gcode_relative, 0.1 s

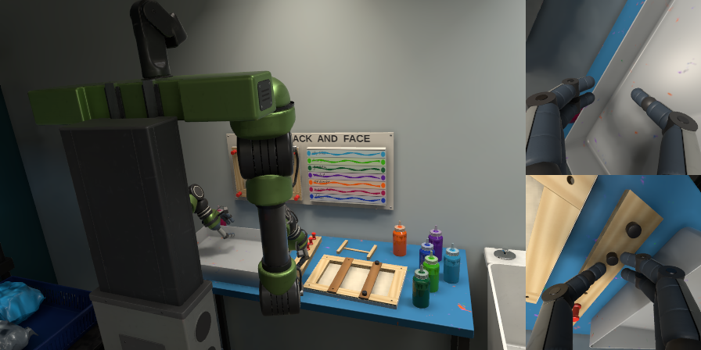R 467 -111 46, 9 18 -98, -61 79 9, 18, tips 0 -18 146, 12 17 147, -12 17 146. L 641 222 87, 72 -26 -64, -68 -44 -59, 46, tips 0 32 145, 12 -31 147, -12 -31 147. Base. Camera -713 -571 805, 87 40 -30, 39 -92 -10

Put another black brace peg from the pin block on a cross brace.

T1 G91 G1 X0.0 Y0.0 Z0.0 A0.0 B0.0 C0.0 S8.0
T2 G91 G1 X0.0 Y0.0 Z0.0 A0.0 B0.0 C0.0 S46.2
